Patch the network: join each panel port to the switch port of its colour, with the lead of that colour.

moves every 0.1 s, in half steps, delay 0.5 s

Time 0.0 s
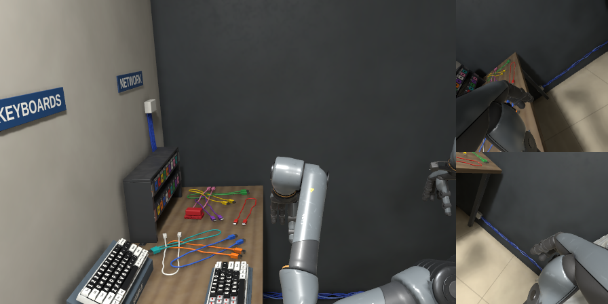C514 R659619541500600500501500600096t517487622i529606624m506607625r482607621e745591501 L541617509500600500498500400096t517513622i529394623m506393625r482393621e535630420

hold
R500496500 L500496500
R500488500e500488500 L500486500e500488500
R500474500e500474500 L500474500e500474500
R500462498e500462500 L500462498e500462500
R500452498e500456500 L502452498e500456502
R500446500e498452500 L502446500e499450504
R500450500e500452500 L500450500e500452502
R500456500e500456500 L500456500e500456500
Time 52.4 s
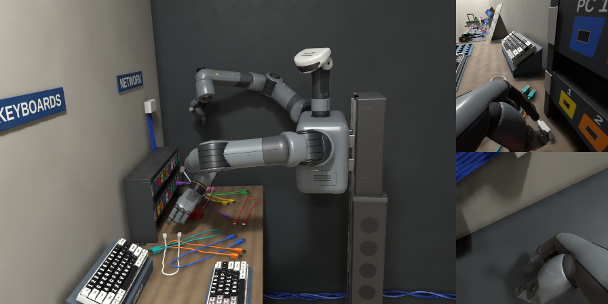C514 R472571712520585549442470576010t525528624i525564624m506544575r487540567e553538717 L446648602447584513517496598011t525473624i525436625m506457575r487460567e490573544

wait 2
L480514511
L462528520
L456536519
L459536513
L473532505
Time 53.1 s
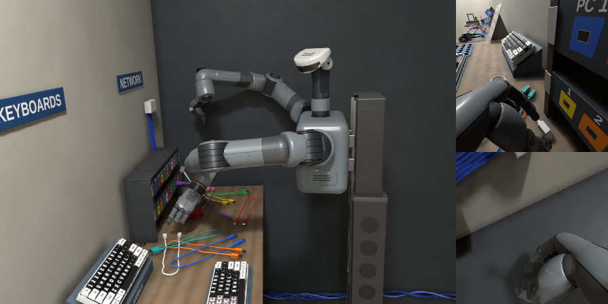C514 R472571713520585549442470576010t525528624i525564624m506544575r487540567e553538717 L446648603447584513517496598018t525481624i525436625m506457575r487460567e490573544

L486526501
L494520501
L498518500
L500512500
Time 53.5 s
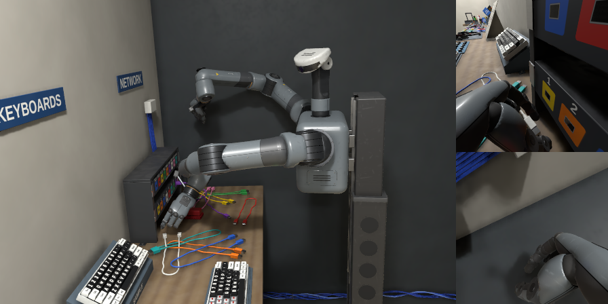C514 R472571713520585549442470576010t525528624i525564624m506544575r487540567e553538717 L439653606447584513517496598018t525481624i525436625m506457575r487460567e490576549

hold
hold
L509500497500504500500
L516500493500510500500
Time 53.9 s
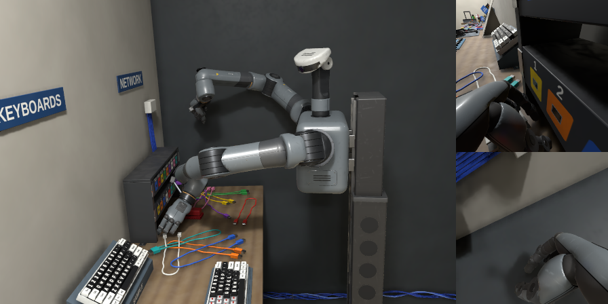C514 R472571712520585549442470576010t525528624i525564624m506544575r487540567e553538717 L435659606447584513517496598018t525481624i525436625m506457575r487460567e490580552

L518500489500518500500
L519498487500524500500i500500499
L521498487500532500500
L519500487500540500500
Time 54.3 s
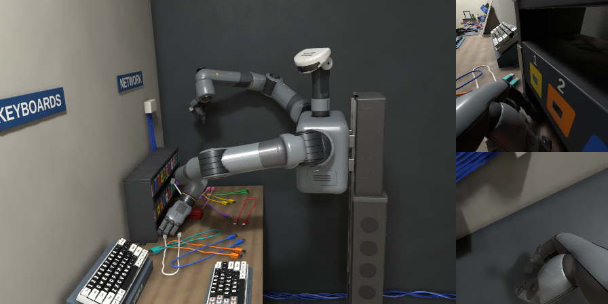C514 R472571713520585549442470576010t525528624i525564624m506544575r487540567e553538717 L435660606447584513518496598018t525481624i525436625m506457575r487460567e490581553

L517500487500546500500
L515498486500550500500i500500501
L513500486500550500500
L513500484498550500500
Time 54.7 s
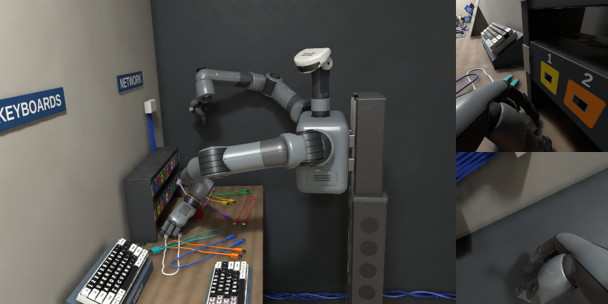C514 R472571713520585549442470576010t525528624i525564624m506544575r487540567e553538717 L439660604449584521532496595018t525481624i525436624m506457575r487460567e490578547

L511500486498548500500
L509500485500548500500
L508500487500544500500
L506498489500536500500
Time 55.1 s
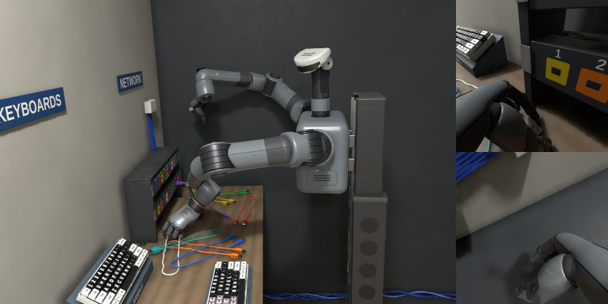C514 R472571713520585549442470576010t525528624i525564624m506544575r487540567e553538717 L443660602459584537563496578018t525481624i525436625m506457575r487460567e492572535

L501488492500520498500t501500500
L499476496500508498500t501499500
L501470486500510500500
L501468472500514500500
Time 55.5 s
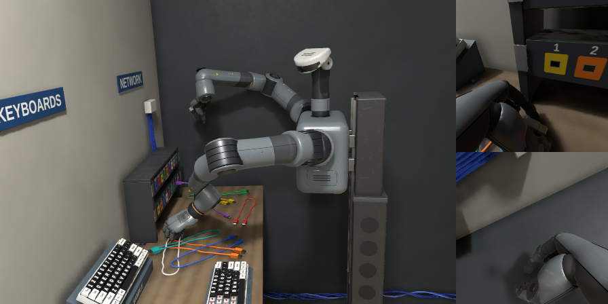C514 R472571713520585549442470576010t525528624i525564624m506544575r487540567e553538717 L446660600475584548586496551018t525481624i525436625m506457575r487460567e498567523

L500470464500518498500e533464465
L499468461500518498500t499500500e534464468
L497468463500518498500e534466471
L498472467500518498500
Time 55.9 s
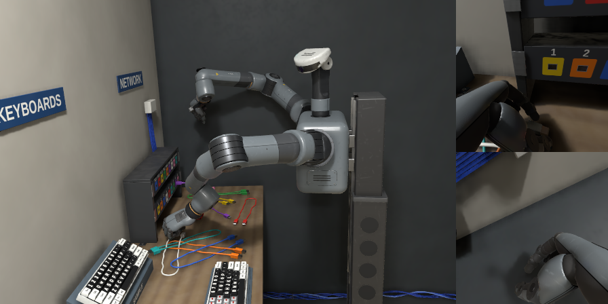C514 R472571712520585549442470576010t525528624i525564624m506544575r487540567e553538717 L447658598482584551592496539018t526481624i525436625m506457575r487460567e501564517

L498482479
L499492492502504500500
hold
hold
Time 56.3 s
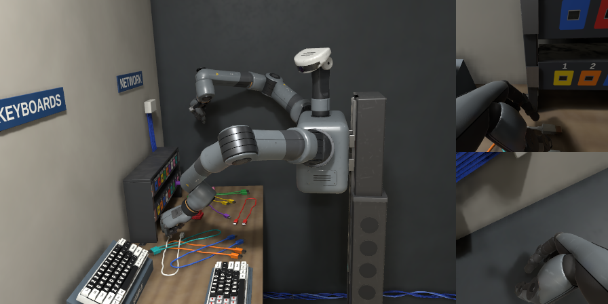C514 R472571712520585549442470576010t525528624i525564624m506544575r487540567e553538718 L447650591490584553597495526018t526480624i525436625m506457575r487460567e508557510

Lt500494500
hold
hold
hold
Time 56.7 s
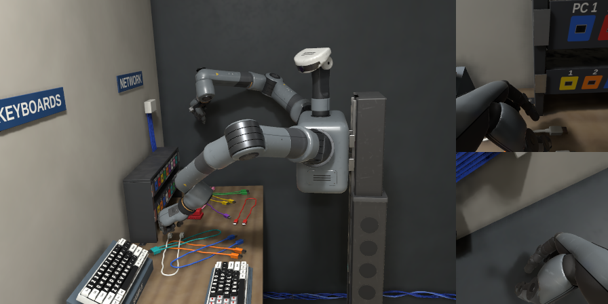C514 R472571712520585549442470576010t525528624i525564624m506544575r487540567e553538718 L447647587494584555598495519018t525480624i525436625m506457575r487460567e512553507

hold
hold
hold
hold
hold
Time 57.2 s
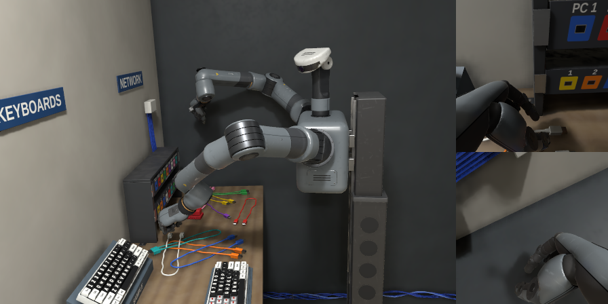C514 R472571713520585549442470576010t525528624i525564624m506544575r487540567e553538718 L447647587494583555598495519012t525475624i525436625m506457575r487460567e512553507

L498502510487490496500
L496504520473480491500
L497504526467476490500
L495506526467476492500
L495508526467476492500
L496508524467476492500
L498510522467476490500
L496514524469478490500
